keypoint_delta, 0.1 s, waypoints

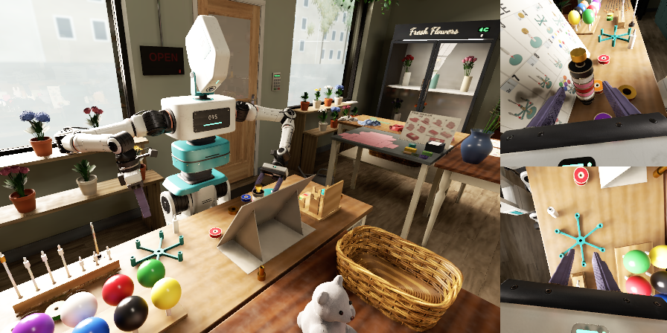R -354 527 831, 18 98 4, 42 -4 -91, 40. L 81 613 1141, -42 52 -74, -87 0 49, 84. Base. Camera 733, 1 38 92, 100 -3 0

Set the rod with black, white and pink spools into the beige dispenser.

R395503485520499500489501490 L500500500 B500500500
